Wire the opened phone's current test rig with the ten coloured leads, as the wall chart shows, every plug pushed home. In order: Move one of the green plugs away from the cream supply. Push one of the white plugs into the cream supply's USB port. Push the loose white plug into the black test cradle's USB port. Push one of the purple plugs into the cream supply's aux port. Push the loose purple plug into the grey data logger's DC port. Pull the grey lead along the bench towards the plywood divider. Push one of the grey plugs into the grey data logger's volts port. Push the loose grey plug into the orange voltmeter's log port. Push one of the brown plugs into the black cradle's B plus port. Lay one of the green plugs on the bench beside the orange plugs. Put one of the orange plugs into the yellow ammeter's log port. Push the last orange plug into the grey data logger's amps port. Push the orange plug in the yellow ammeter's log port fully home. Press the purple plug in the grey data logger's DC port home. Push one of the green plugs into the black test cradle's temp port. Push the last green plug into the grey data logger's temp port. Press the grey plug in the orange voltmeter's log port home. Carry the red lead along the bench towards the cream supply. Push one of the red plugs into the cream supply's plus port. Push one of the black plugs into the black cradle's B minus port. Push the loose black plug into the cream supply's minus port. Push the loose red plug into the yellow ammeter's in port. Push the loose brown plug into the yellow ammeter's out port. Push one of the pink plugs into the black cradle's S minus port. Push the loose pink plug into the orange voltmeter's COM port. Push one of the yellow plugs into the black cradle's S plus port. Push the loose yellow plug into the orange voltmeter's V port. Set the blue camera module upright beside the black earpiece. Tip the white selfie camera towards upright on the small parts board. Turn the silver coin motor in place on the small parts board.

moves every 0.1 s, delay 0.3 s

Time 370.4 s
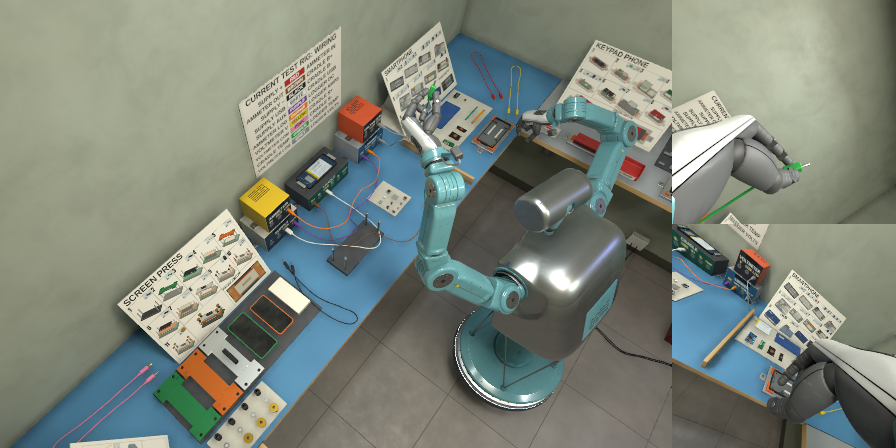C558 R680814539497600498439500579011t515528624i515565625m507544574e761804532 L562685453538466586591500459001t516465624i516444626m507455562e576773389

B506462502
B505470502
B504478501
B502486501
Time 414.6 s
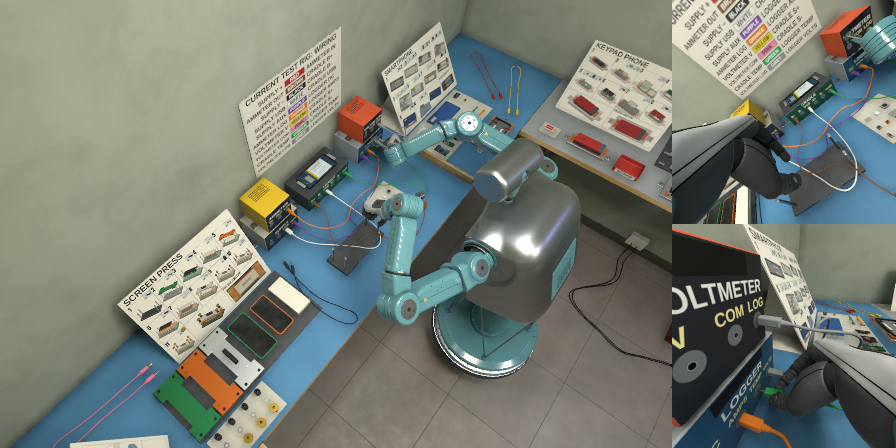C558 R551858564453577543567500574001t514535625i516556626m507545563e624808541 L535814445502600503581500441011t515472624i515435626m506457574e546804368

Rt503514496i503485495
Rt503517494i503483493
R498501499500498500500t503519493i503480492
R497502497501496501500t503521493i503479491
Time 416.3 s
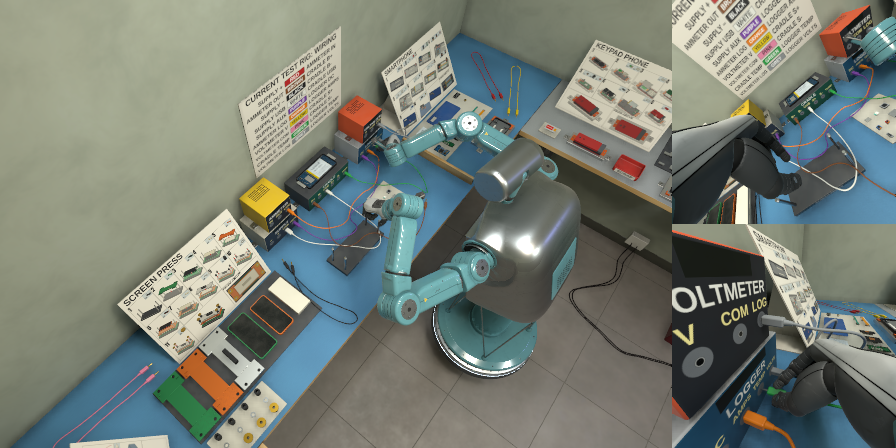C558 R550858564451576542565500576000t511536624i519555626m507545563e624808541 L535814445502600503581500441011t515472624i515435626m506457574e546804368

hold
R495502501t507523491i502475489
R492502503t508530486i504468483
R491502504t508531486i504467483
R492503504i506466482
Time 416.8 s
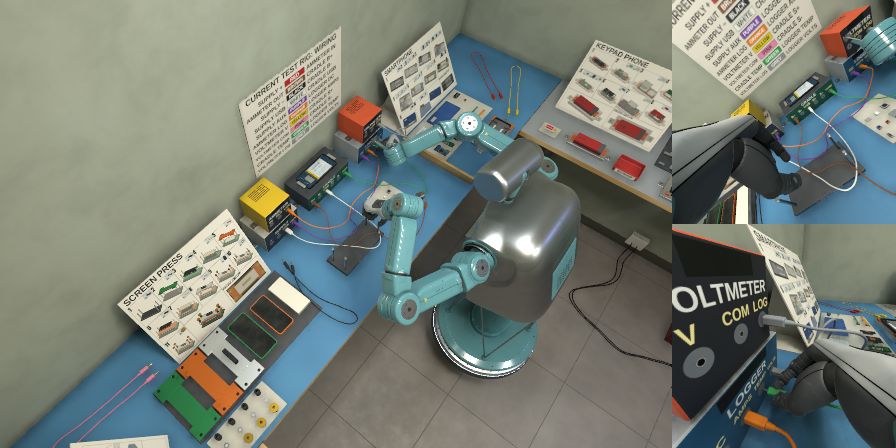C558 R550858564451576542565500576000t511536624i519555626m507545563e624809541 L535814445502600503581500441011t515472624i515435626m506457574e546804368

R491504505e497510498
R490504505e496511498
R491504505e497508498
hold
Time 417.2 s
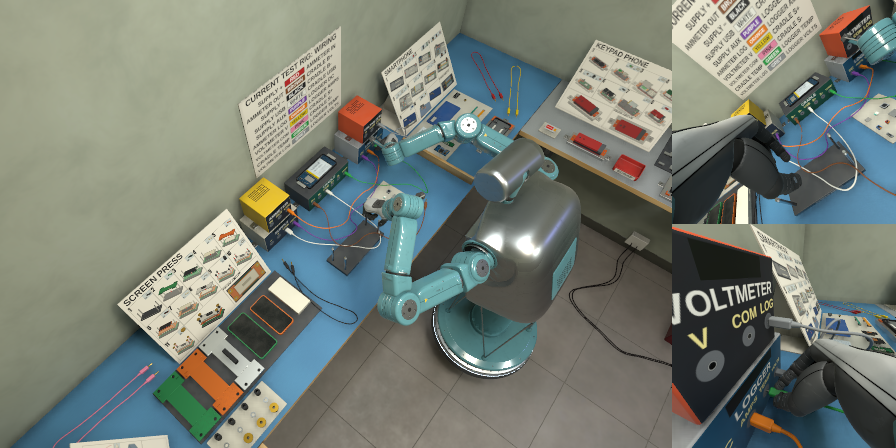C558 R548858565452577542565500576000t508537624i516556626m507545563e623810539 L536813445502600503581500441011t515472624i515435626m506457574e546804368

hold
hold
hold
R499503497t510528488i505469485
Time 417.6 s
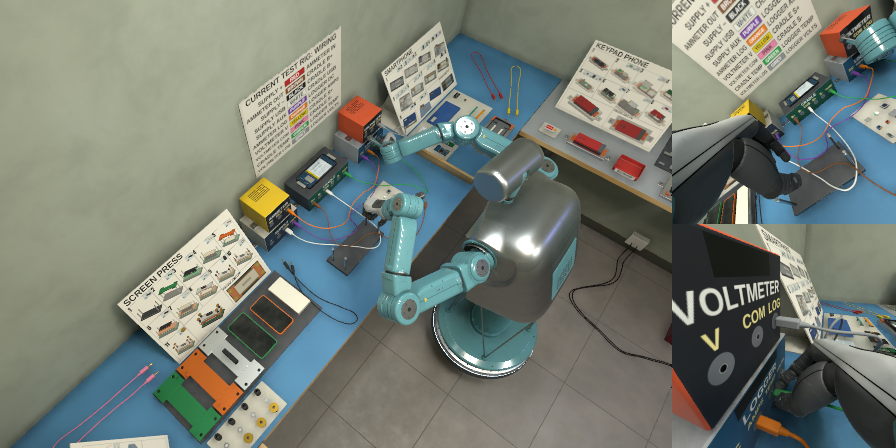C558 R547858567452577542566500575000t507537624i517555626m507545563e623812539 L535813445502600503581500441011t515472624i515435626m506457574e546804368

R503503494t510526490i505472487
R506502491t509525491i504473488
R509501489t508524491i504474488
R509501489t507523491i504474489
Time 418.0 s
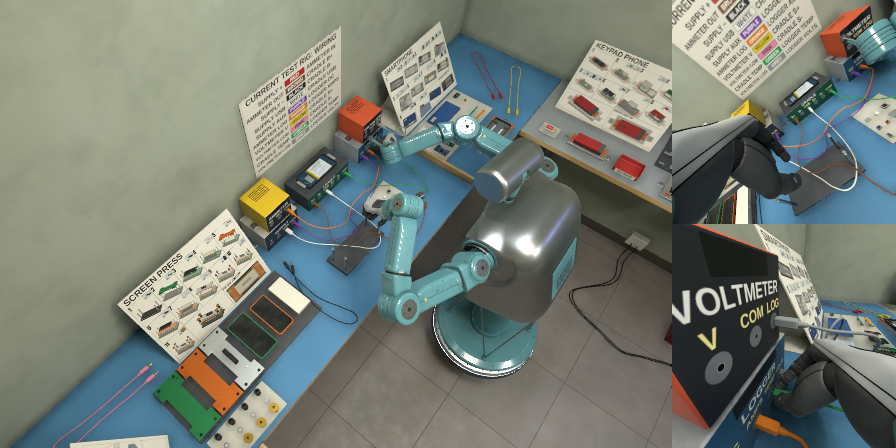C558 R548859566451576542565500576000t510537624i517556627m507545563e623812540 L535814446502600503581500441011t515472624i515435626m506457574e546804368

R508501492t508519493i503478491
R505501496t509512497i502485495
Rt509510498i501488496
hold
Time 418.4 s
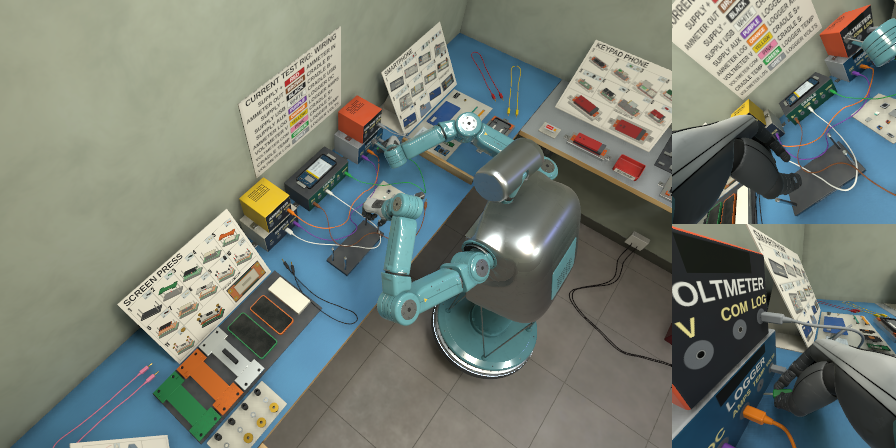C558 R551859562451577542565500576000t507537624i517554626m507545563e625810542 L535814445502600503581500441011t515472624i515435626m506457574e546804368

hold
hold
hold
R506501495
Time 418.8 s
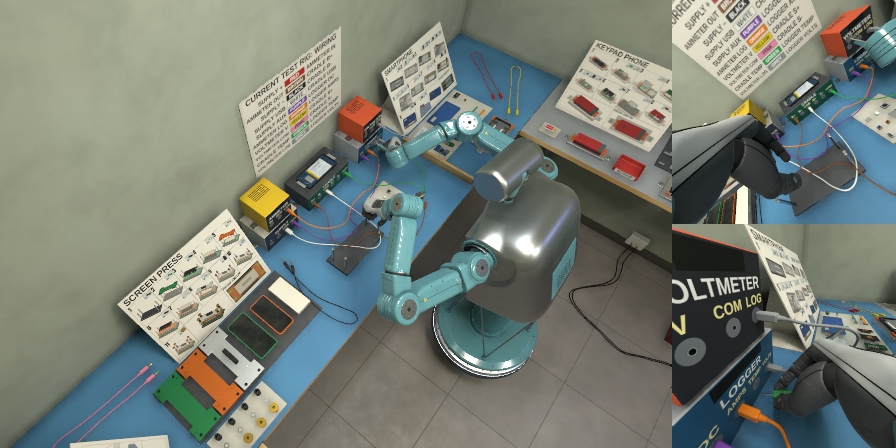C558 R551859562451577542565500576000t508535624i516554626m507545563e625810543 L535814445502600503581500441011t515472624i515435626m506457574e546804368

R513502490
R518503486
R520505485
R517508486t508515496i502486495
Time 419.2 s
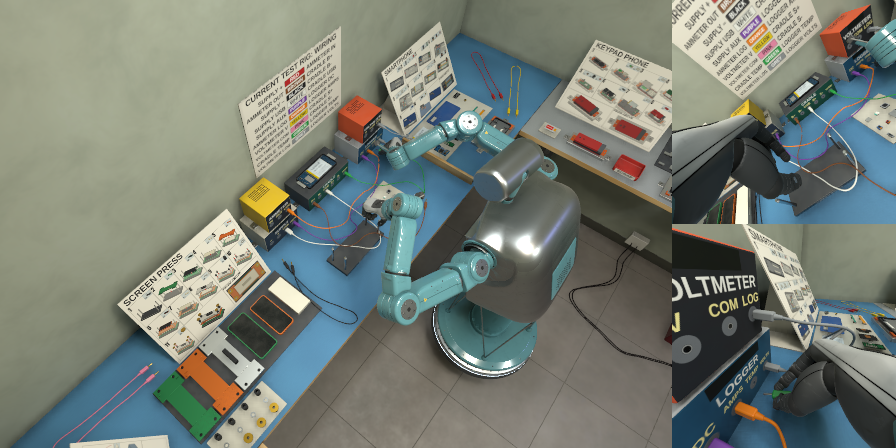C558 R554859560451577542565500576000t508535625i516554626m507545563e626810544 L535814445502600503581500441011t515472624i515435626m506457574e546804368

R513511490t508517495i503484494
R508513494t508515496i502486495
R504512497t508513497i502488496
R501507499
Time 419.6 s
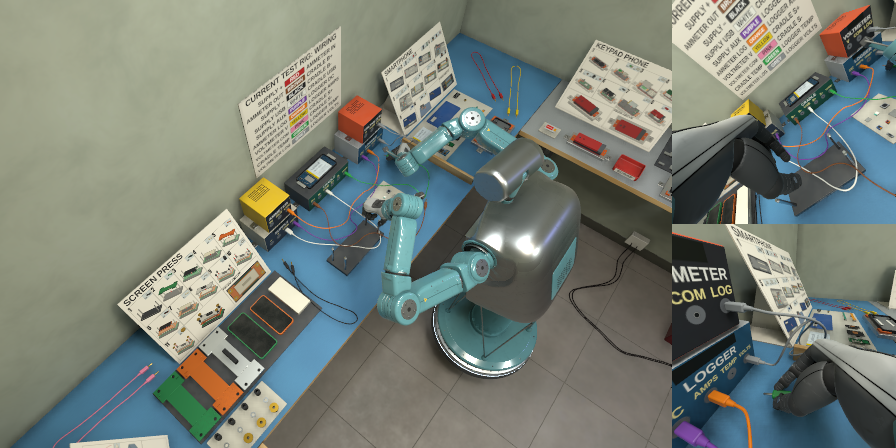C558 R561862554451576542565500576000t508535625i516554626m507545563e628810547 L535814445502600503581500441011t515472624i515435626m506457574e546804368

Ri502487496
Rt505515496i502484494
Rt505517495i503482493
Rt505519494i503480492
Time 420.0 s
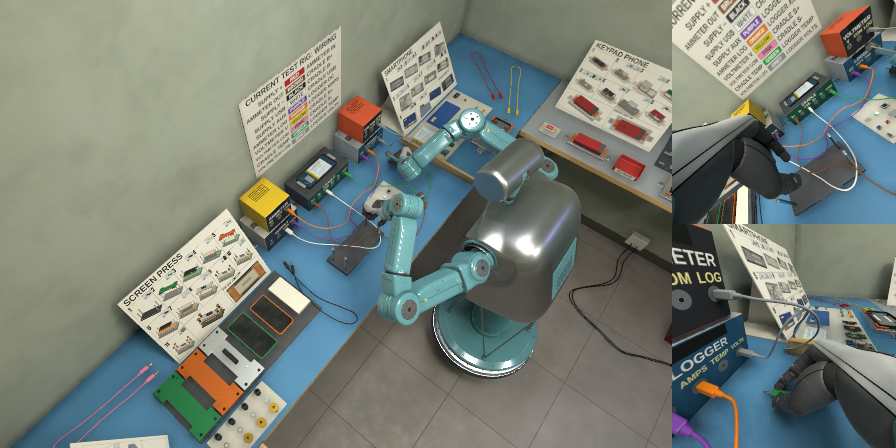C558 R562865553451576542565500576000t510535625i516555627m507545563e628811547 L535814445502600503581500441011t515472624i515435626m506457574e546804368

Rt503512497i502487496
Rt501502499i498498499
R500504501t500498500i494503500
Rt501497500i498502500
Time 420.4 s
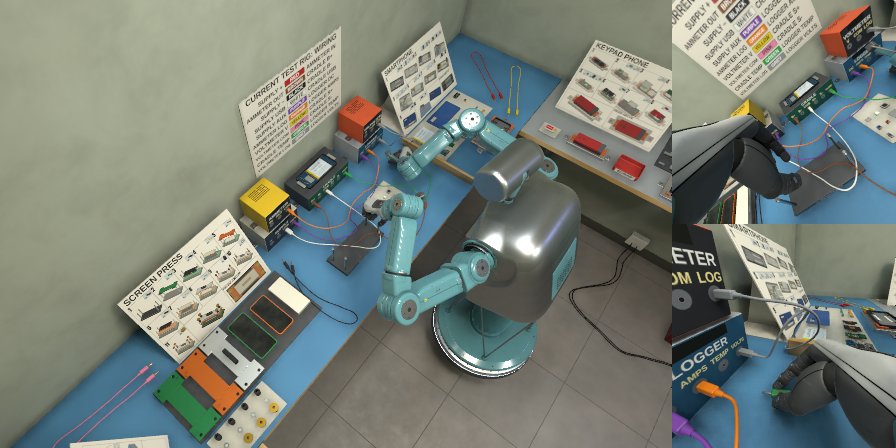C558 R562865553450576541565501576000t510536625i522553626m507545563e628811547 L535814445502600503581500441011t515472624i515435626m506457574e546804368

Rt501497500i499503500
Rt500497500i499504500
Rt502493500i498513500m500499503
Rt503489500i498516497m500499506
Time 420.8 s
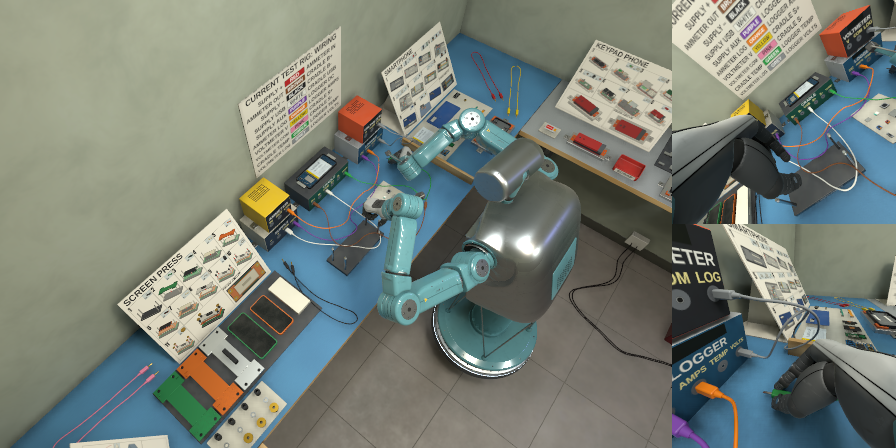C558 R562865553451576542565500576001t510534624i517555627m507545563e629811547 L535814445502600503581500441011t515472624i515435626m506457574e546804368

Rt504488500
Rt504490500i500504498 L500500500
Ri500498501m500498504
Rt501498500i500496501m500499504
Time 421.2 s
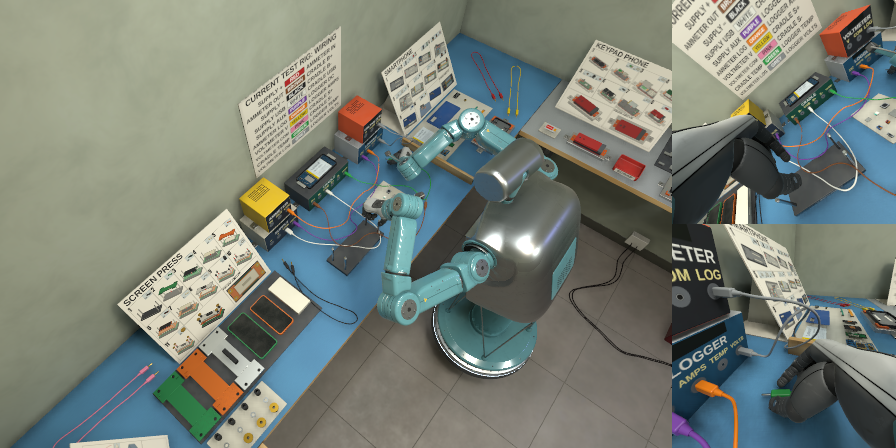C558 R562866553451577541565500576015t514526624i515568624m507544568e628811547 L535814445502600503581500441011t515472624i515435626m506457574e546804368

R500498500t499505501i500496501
R500493500t499507500m499500502
R502487499500499500500m499500502
R508484495500496500500m500501502
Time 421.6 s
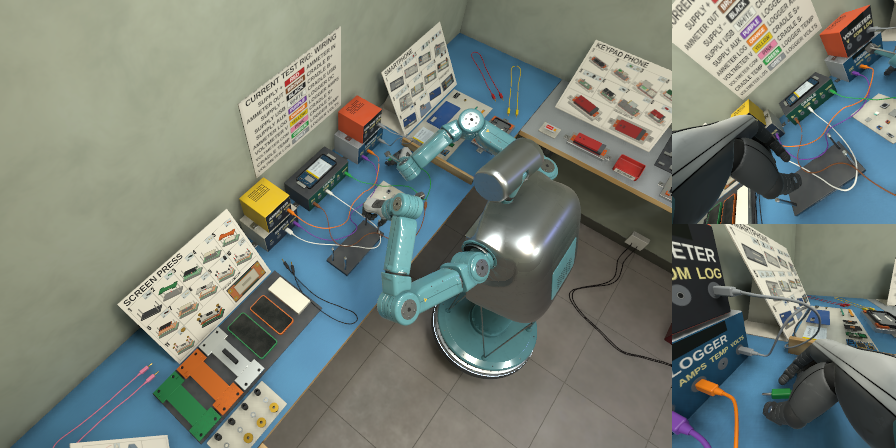C558 R562865553451577542565500576016t516523624i515566626m507543572e628811547 L535814445502600503581500441011t515472624i515435626m506457574e546804368

R514484492500493500500e513478507
R519487490500491500500m500501501e516475508
R520490489500491500500
R517494490500492500500
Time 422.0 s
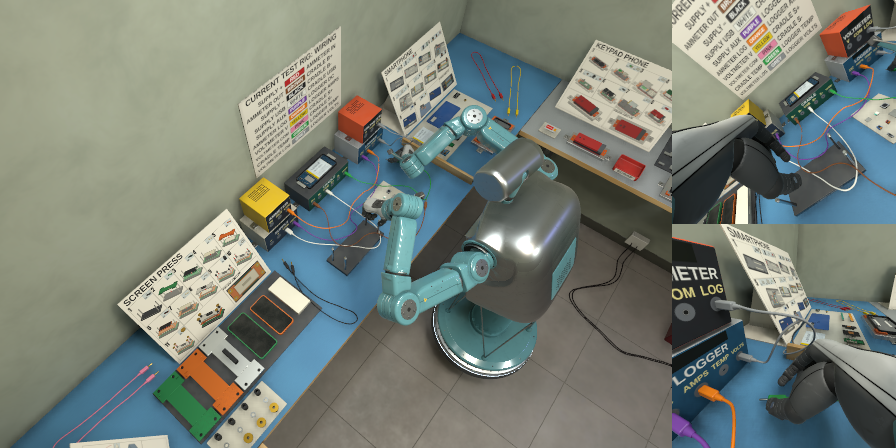C558 R565859551449576539560500580011t516528624i515565626m507543574e632805549 L535814445502600503581500441011t515472624i515435626m506457574e546804368

R511496493500495499500
R505498497
hold
hold
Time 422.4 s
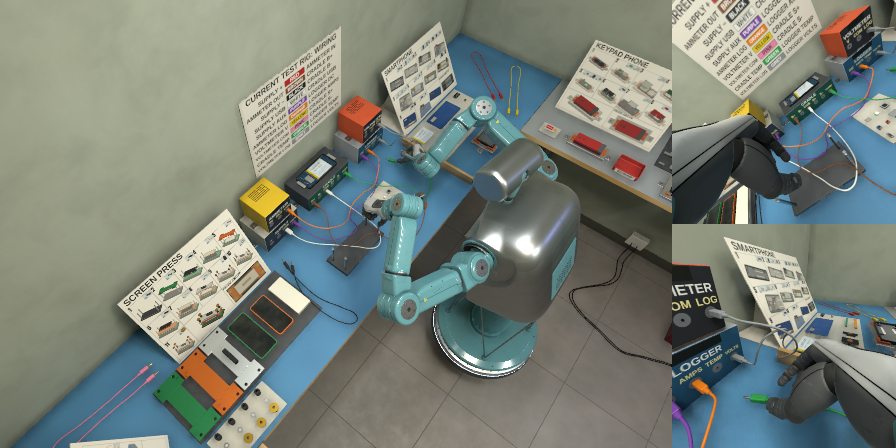C558 R572856547444576533551500586011t516528624i515565626m506544574e637800552 L535814445502600503581500441011t515472624i515435626m506457574e546804368

R496503504500498500500
R491507508500496500500
R486512512500495500500
R484515512500494500500
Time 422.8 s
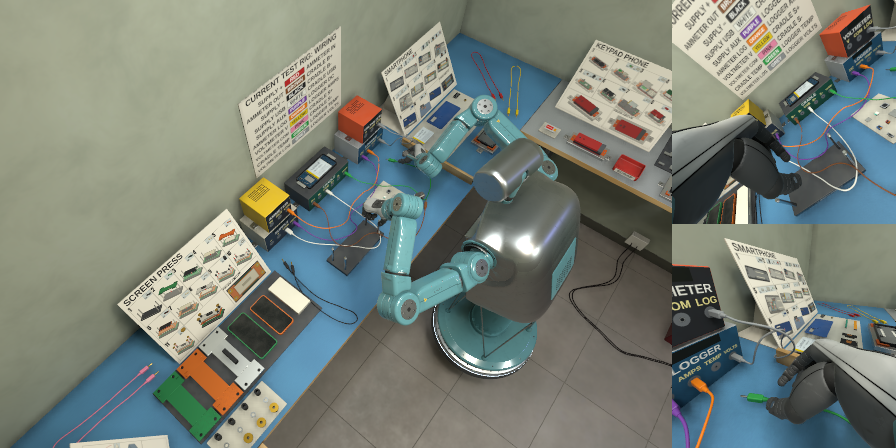C558 R572856547444577532550500587011t516528624i515565626m506544574e637800552 L535814445502600503581500441011t515472624i515435626m506457574e546804368

R487515509
R493514505500498501500
R496511502
R497509502
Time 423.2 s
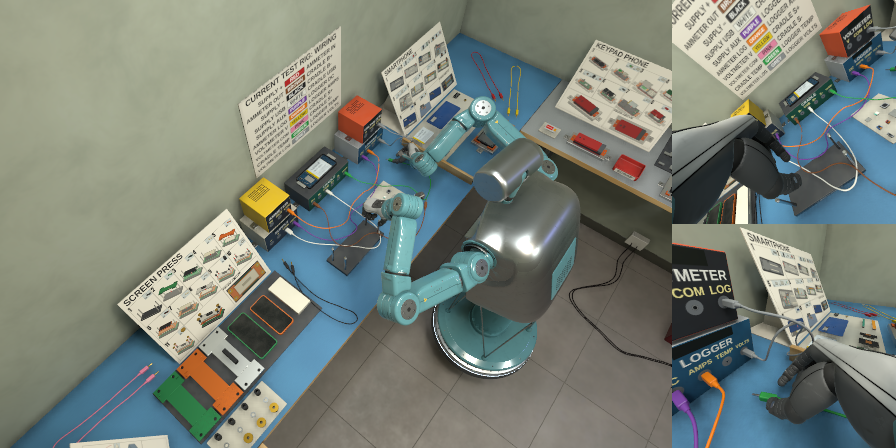C558 R566862552443577529544499590011t516528624i515565626m506544574e637803553 L535814445502600503581500441011t515472624i515435626m506457574e546804368

R498506501
hold
Ri500501500
hold
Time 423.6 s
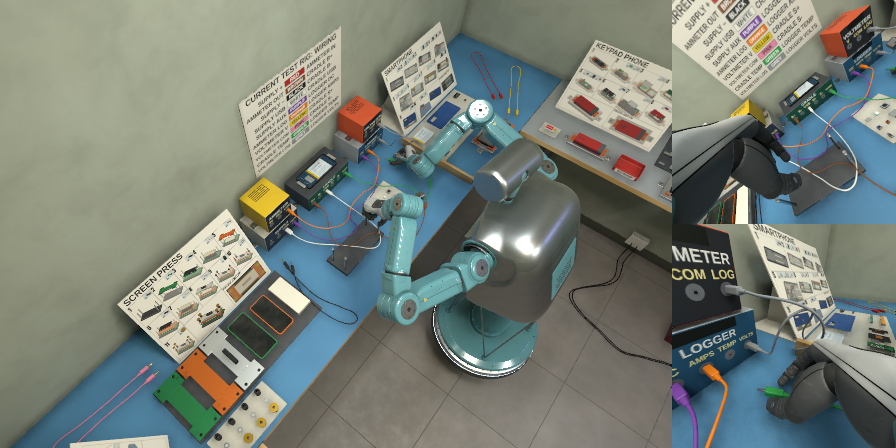C558 R564866553442576528543500590011t516528624i515565626m506544574e636806553 L535814445502600503581500441011t515472624i515435626m506457574e546804368

Rt499501501i500497500
Rt499504500i500495500
hold
Rt499505500i500494500
Rt499505500i500494500
Ri501494500
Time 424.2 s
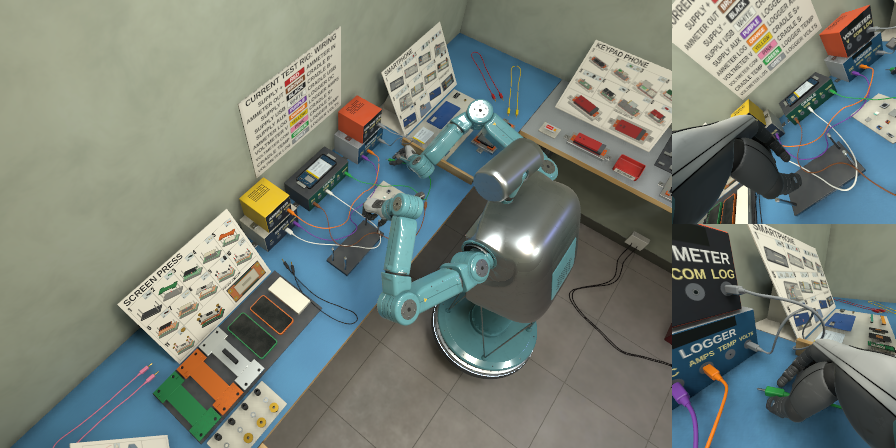C558 R564866553442576528543500590008t516530624i515561626m506544574e636806553 L535814445502600503581500441011t515472624i515435626m506457574e546804368

Rt499505500i501493500
Rt499501499i500496499
Rt500508497i502491496m500500499
Rt501515495i503485494m500500497
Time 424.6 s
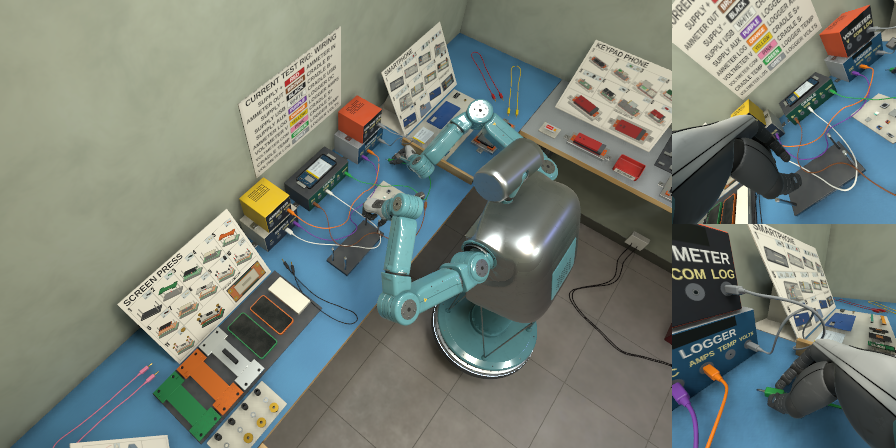C558 R564866553442576528543500590002t516533625i516557627m506544574e636806553 L535814445502600503581500441011t515472624i515435626m506457574e546804368

Rt501520493i503482492
Rm500500497
Rm500500497
Rm500500497
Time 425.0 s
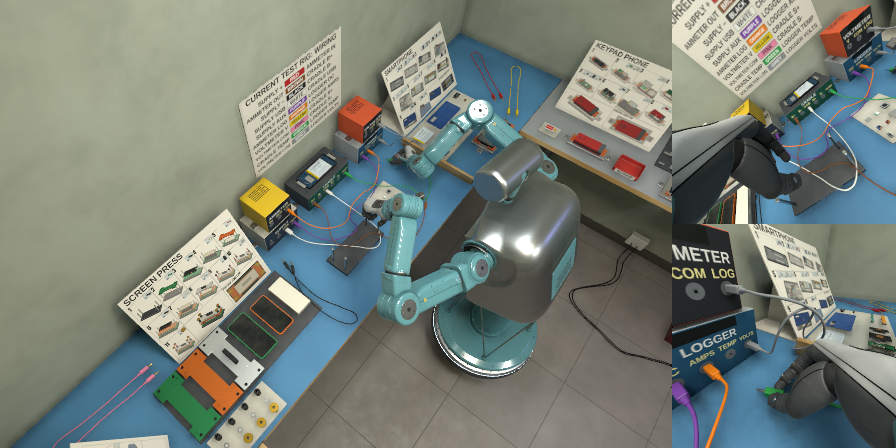C558 R564866553442576528543500590000t516534624i516555625m506544572e636806553 L535814445502600503581500441011t515472624i515435626m506457574e546804368

R500500500m500500497
R499495501
R497489503m500500497
R494485505500504500500t501513496i502488496m500500497
R491485505500508500500t500508498i501492498m500500497
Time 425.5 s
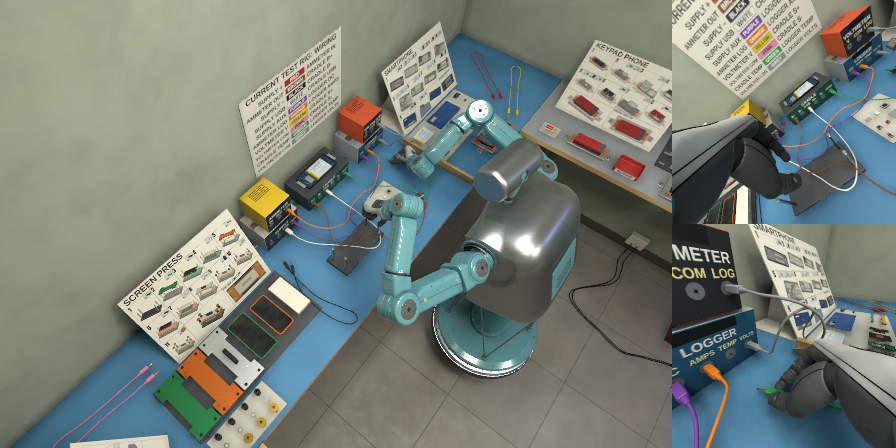C558 R564866553442576528543500590000t516535624i516555625m506544568e636806553 L535814445502600503581500441011t515472624i515435626m506457574e546804368

R488488505500514500500i501492497m500500497
R487492506500517500500m500501498
R486496508500517500500t501510497i502490496m500501498
R485498510500514500500t501512496i502489496
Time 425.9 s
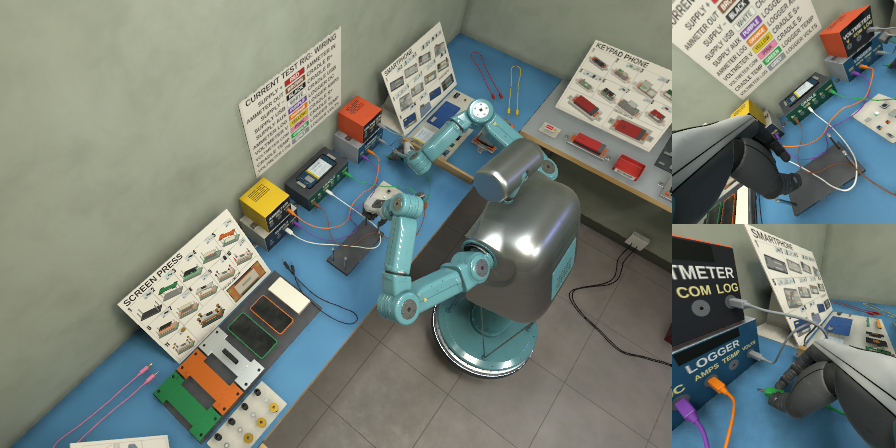C558 R561860555444576532550500586000t516534624i516556626m506544565e633804550 L535814445502600503581500441011t515472624i515435626m506457574e546804368

R486500510501509501500t501514495i502487495
R488501509t501515495i502485494
R493501505500501500500t501517494i503483493
R498500502500500500500t501511497i502488496
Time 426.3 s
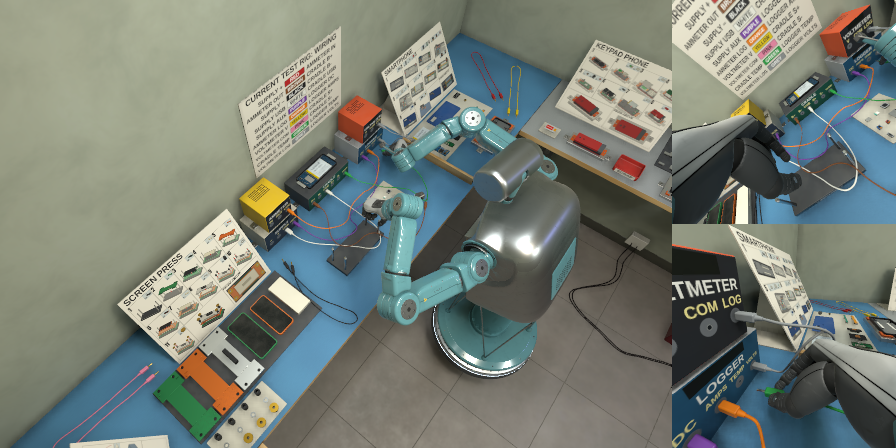C558 R556858559453577544569500573001t515534624i516555626m506545563e625808542 L535814445502600503581500441011t515472624i515435626m506457574e546804368

R500500500t501508498i502491497
hold
R499500501
R498500504
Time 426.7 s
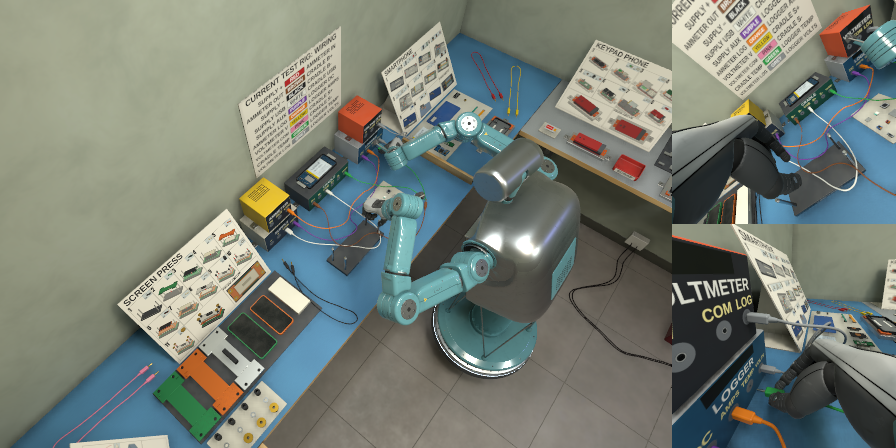C558 R553859561454576545570500572001t515534624i516555626m506545563e624809541 L535814445502600503581500441011t515472624i515435626m506457574e546804368

R497500506
R497500506
R496501504
R496501503
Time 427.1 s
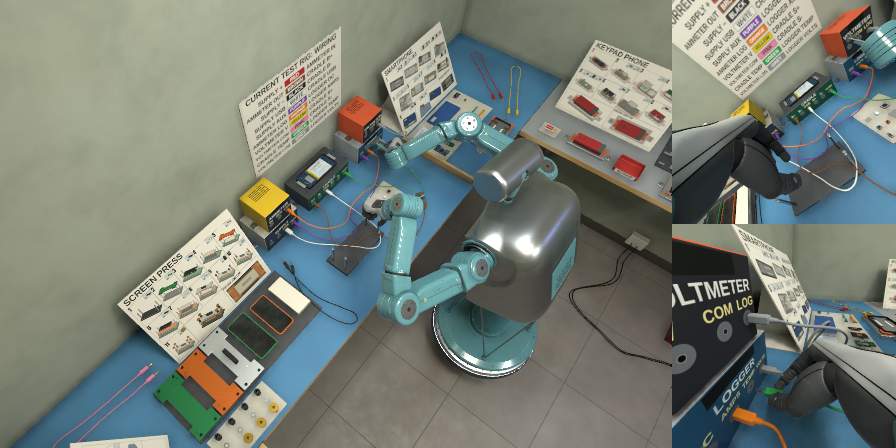C558 R553858562454576545570500572001t515534624i517555626m506545563e624809541 L535814445502600503581500441011t515472624i515435626m506457574e546804368

R497500503
R497500503
R497500503
hold
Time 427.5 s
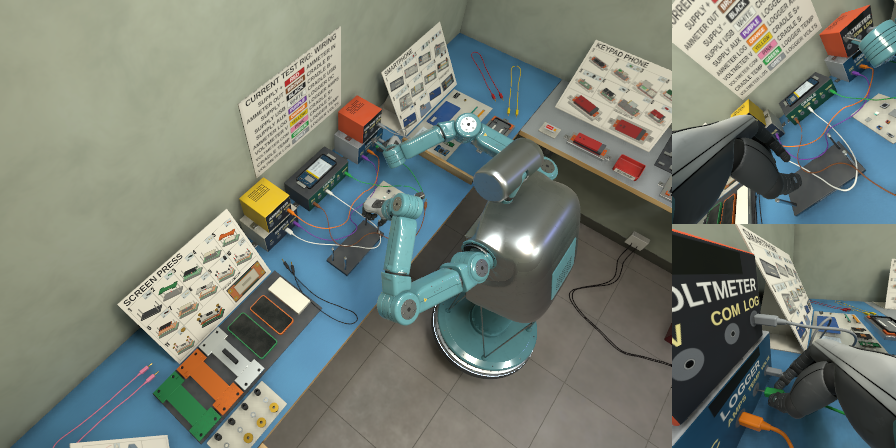C558 R551859564454576545570500572001t515534624i517555626m506545563e623810540 L535814445502600503581500441011t515472624i515435626m506457574e546804368

Rt501511497i501489496
Rt502513496i502487495
Rt502515495i502485494
Rt502517494i503483493
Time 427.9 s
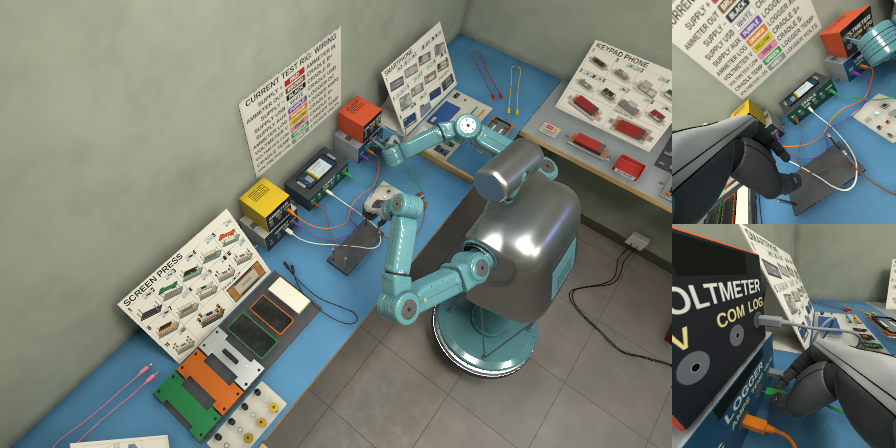C558 R551858564454576545570500572001t515534624i517555626m506545563e623810540 L535814445502600503581500441011t515472624i515435626m506457574e546804368

R498501500500498500500t502519493i503481492
R498501499500497500500
hold
R497501500500498500500
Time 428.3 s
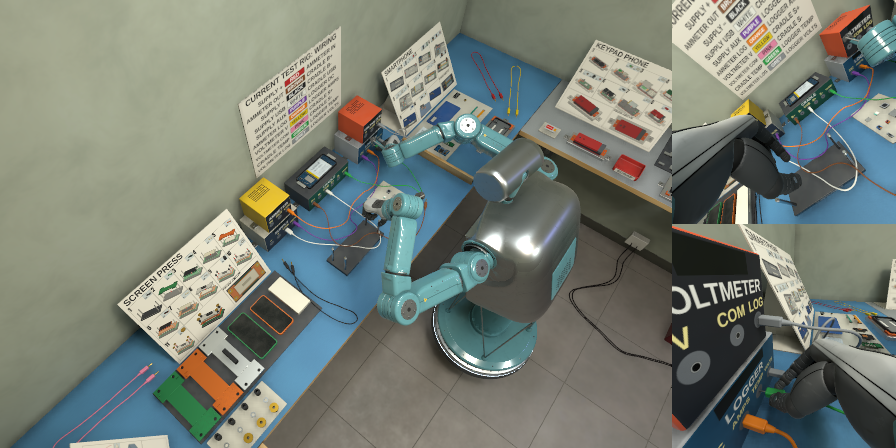C558 R551859564454576545570500572000t514535624i517555626m506545563e623810540 L535814445502600503581500441011t515472624i515435626m506457574e546804368

hold
hold
hold
R496500502t503526489i505473487
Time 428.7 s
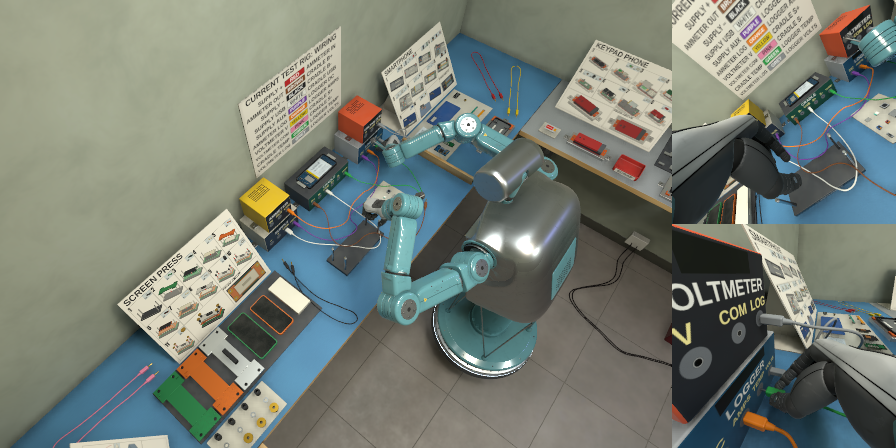C558 R550859564452576544567500574000t514535624i516555626m506545563e624810540 L535814445502600503581500441011t515472624i515435626m506457574e546804368

R494500504499498500500t504529487i506470484
R493501505499497500500
R493501505500497500500t504529487i506469484
R491501505e499507499
R491502505500499501500e498509499
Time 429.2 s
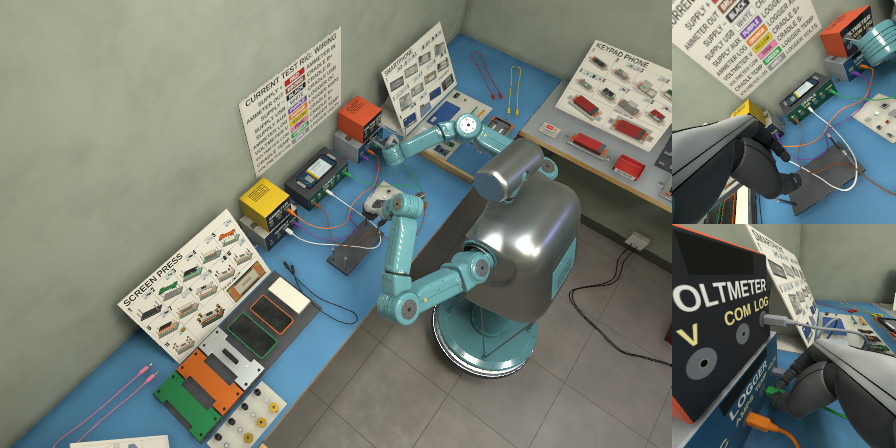C558 R549859565452577543566500575000t514536624i516555626m506545563e624810540 L535814445502600503581500441011t515472624i515435626m506457574e546804368

Re498507499
hold
hold
hold
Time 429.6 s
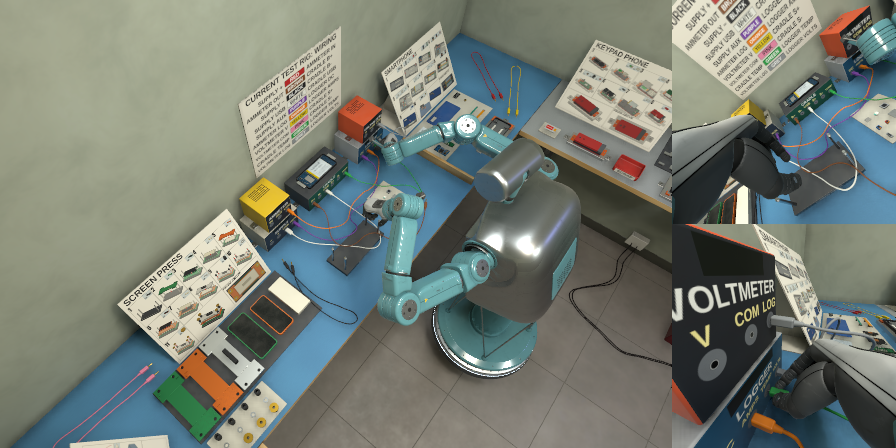C558 R548858566452577542565500576000t510538623i516556626m506545563e623812540 L536813445502600503581500441011t515472624i515435626m506457574e546804368

R496502502t508525489i506471485m500500501
R497502501t507512496i503485493m500500502
Rt506497500i500502498m500500506
R497502501t505491501i499509499m500499506
R500502499t504490502i499510500m500499505
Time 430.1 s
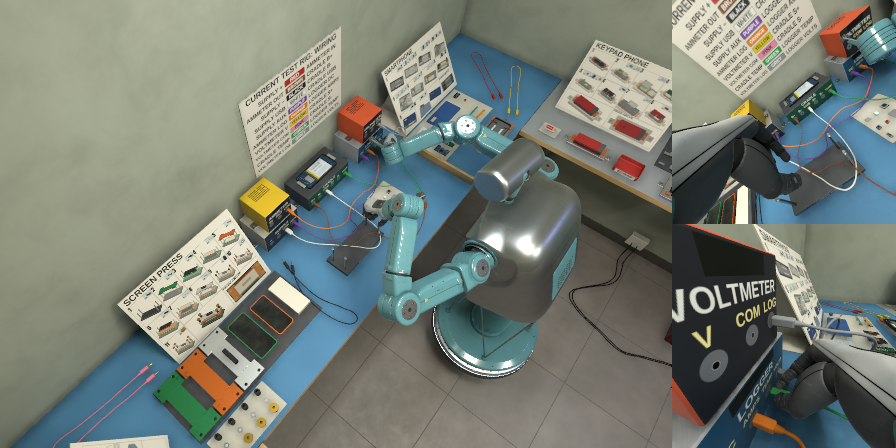C558 R548858566451577542565500576000t510537623i516556626m506545563e623812540 L535814445502600503581500441011t515472624i515435626m506457574e546804368

R504502497t502492501i499509500m500500503
R505501496t500497501i499503501m500500502
R505502497m500500502
R503501498t499501500i500498500m500500502
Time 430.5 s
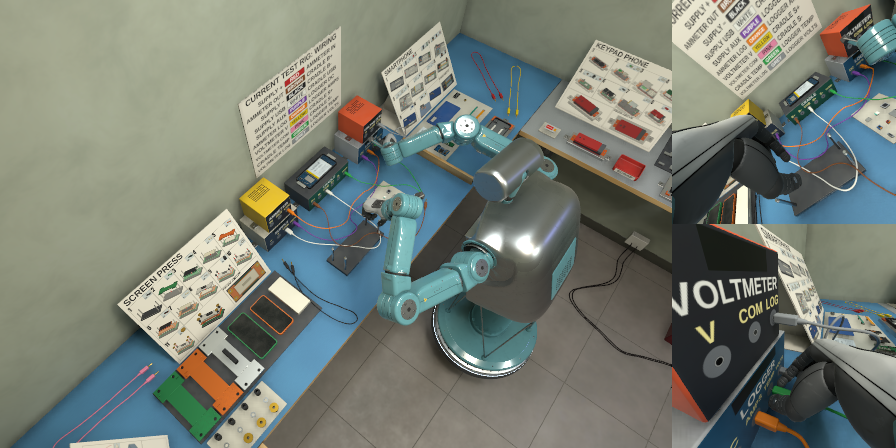C558 R548859565451576542565500576010t515529624i515565625m506544570e624812541 L535814445502600503581500441011t515472624i515435626m506457574e546804368

Rm500500502
Rm500500502
hold
Rt500503500i500498500m500500502
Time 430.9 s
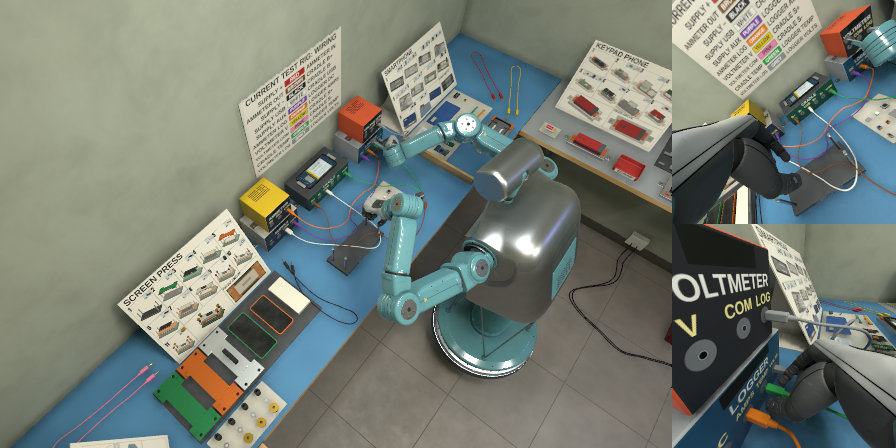C558 R549860564451576542565500576012t515528625i515565625m507544572e624812542 L535814445502600503581500441011t515472624i515435626m506457574e546804368

Rt500505500i500496500
Rt500505500
Rt500505500i500496500
Rt500505500i500496500
Rt500505500i500496500
Rt500505500i501495500
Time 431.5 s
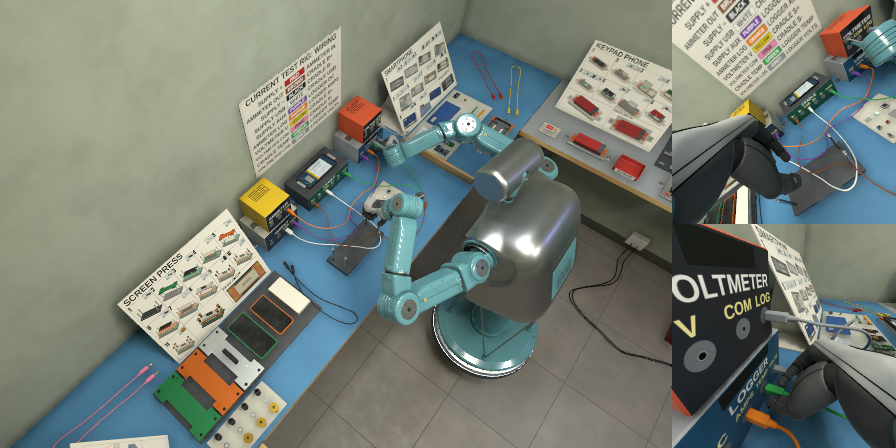C558 R549860564451576542565500576005t515533625i515561625m507544574e624812542 L535814445502600503581500441011t515472624i515435626m506457574e546804368

Rt500502500i500499500
Rt501512496i502489496m500500498
R500500500t503523491i504478491m500500497
Rt503530487i505472487
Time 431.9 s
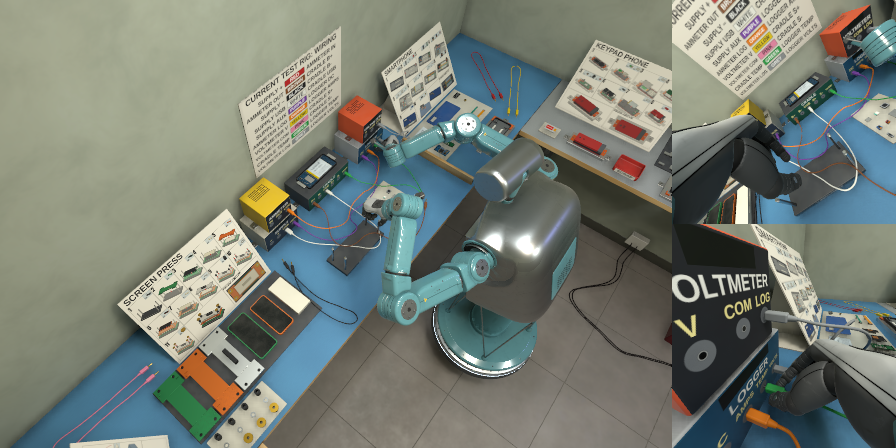C558 R549860564451576542565500576001t515536625i516559626m507544574e624812542 L535814445502600503581500441011t515472624i515435626m506457574e546804368

Rt503528487m500500497
Rm500500497
Rm500500497
Rm500500497
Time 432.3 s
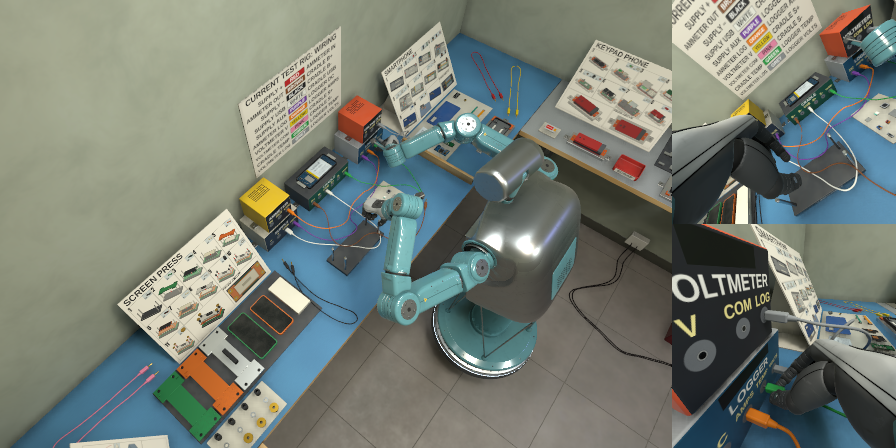C558 R549860564451576542565500576000t515538625i517557625m507544572e624812542 L535814445502600503581500441011t515472624i515435626m506457574e546804368

hold
Rm500500497
R498500501
R495500502m500500497
R494500503
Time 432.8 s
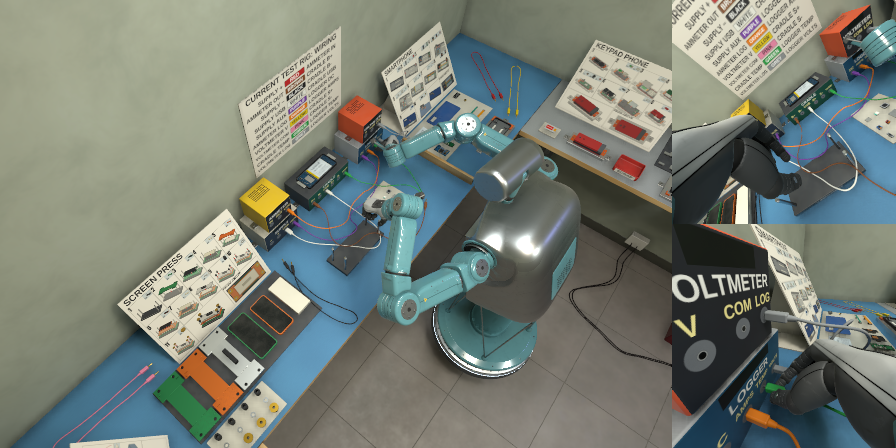C558 R549860564451576542565500576000t515538624i517558626m507544567e624812542 L535814445502600503581500441011t515472624i515435626m506457574e546804368

R492501504m500500497
R491501505
R491501505
Re497506498
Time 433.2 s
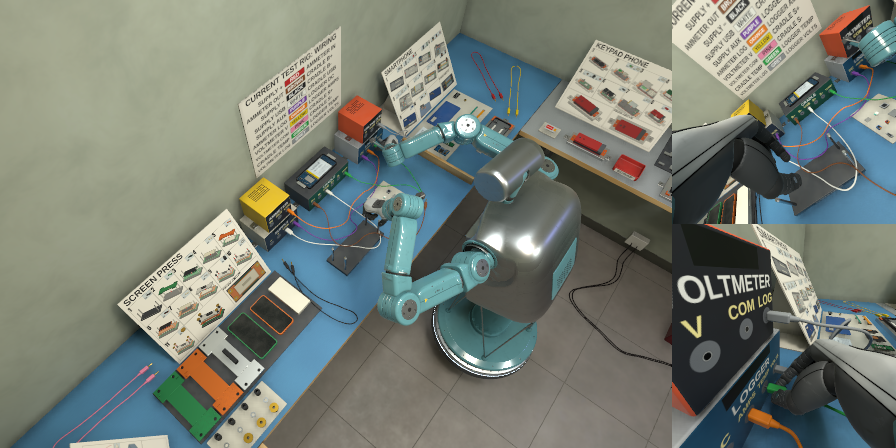C558 R548860565452577542565500576000t511539624i516558626m507544564e623812540 L535813445502600503581500441011t515472624i515435626m506457574e546803368

hold
hold
hold
R494502502t509524490i505472487m500501500
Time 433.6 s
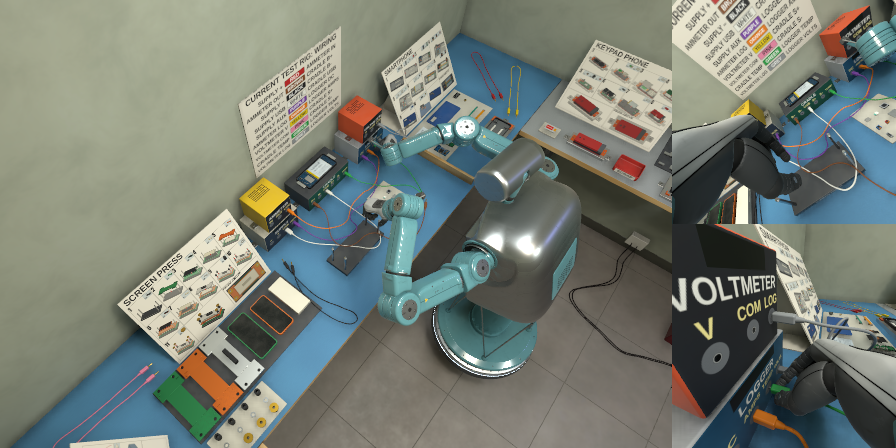C558 R547859565452577542566500576000t509540623i516559626m507544563e623814540 L535814445502600503581500441011t515472624i515435626m506457574e546804368

R494502500e498505499
R493502500t509523491i505473488e498508499
R492502500t508522491i505473488e498508498
R492501501e498507498
R493502501e498506498
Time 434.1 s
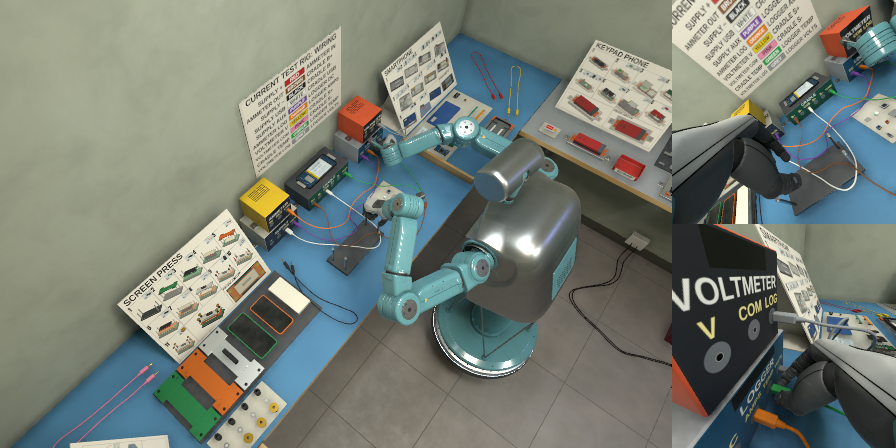C558 R547859565452577542566500575000t509540623i515560626m507545563e622815540 L535814445502600503581500441011t515472624i515435626m506457574e546804368

Ri505473488
hold
hold
R499502500t508518493i505476490m500500501
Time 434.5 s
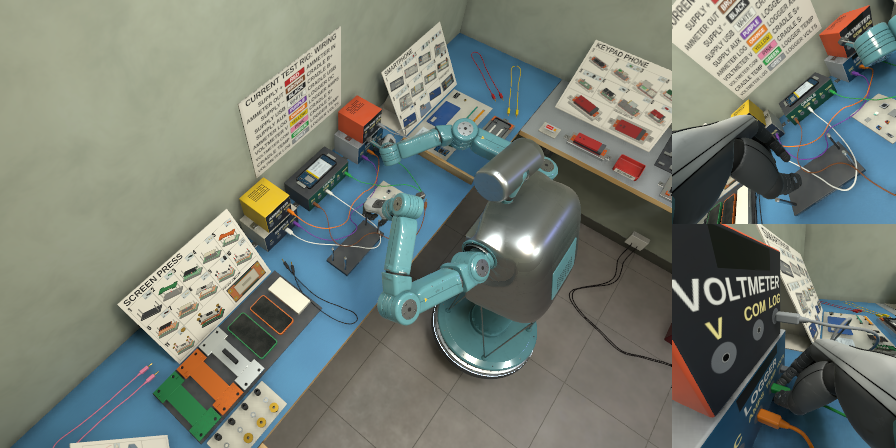C558 R546859566452577542566500575000t510541623i516560626m507545563e622817540 L535813445502600503581500441011t515472624i515435626m506457574e546804368

R502502500t506506497i502487495m500500502
Rt505493501i500500499m499499506
R501501500t504489501i500506500m499499506
R503497497t504489501i500507500
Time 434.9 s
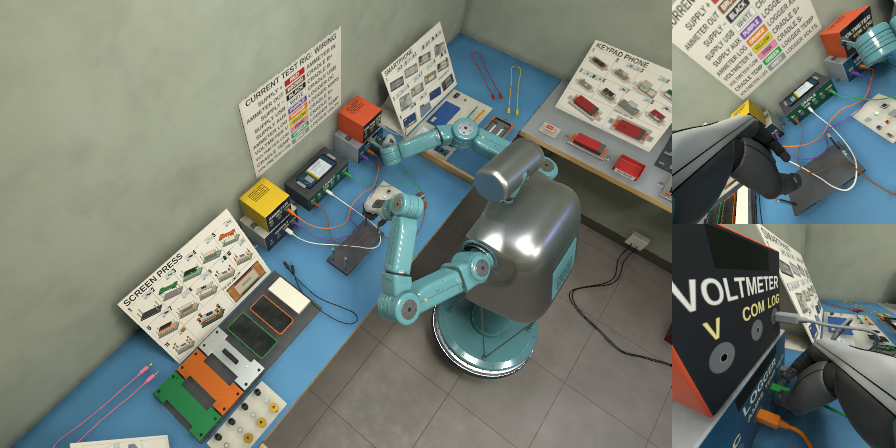C558 R547859566451576542565500576000t511539623i515560626m507545563e623816541 L535814445502600503581500441011t515472624i515435626m506457574e546804368

R506493494i500506500m500500502
R509489492t500497500i499502500m500500502
R512487491m500500502
R511487492i500499500m500500502
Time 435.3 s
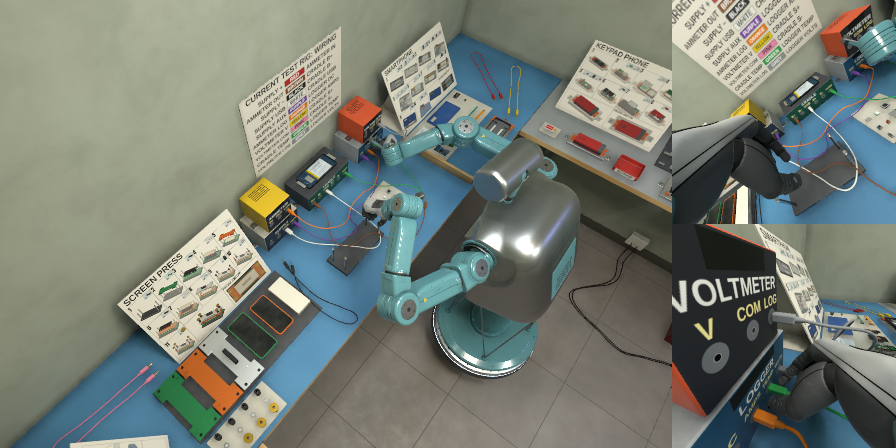C558 R548858564451576542565500576012t515528624i516566626m506544569e624815542 L535814445502600503581500441011t515472624i515435626m506457574e546804368

R508490493t500501500m500500502
R504495496m500500502
Rm500500502
R500500500m500500502
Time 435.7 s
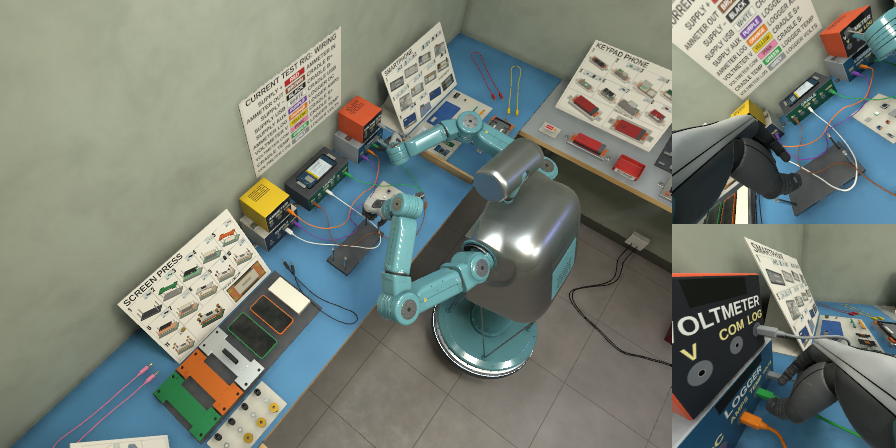C558 R552853561451576542565500576012t515528624i515566626m506544571e626812545 L535814445502600503581500441011t515472624i515435626m506457574e546804368

hold
R501500499
R505497494
R510492487e503484499
R516485477e505471496
